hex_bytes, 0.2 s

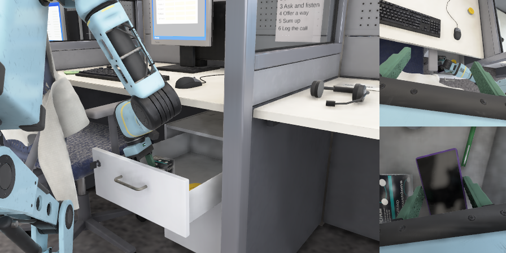R -140 477 1043, 32 94 -13, -31 -3 -95, 71. L -488 -198 1129, 67 63 39, 66 -26 -71, 110. Camera 530, 0 28 96, 100 1 0

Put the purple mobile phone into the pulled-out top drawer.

77C7D888F8208377DC710800800800800800800000
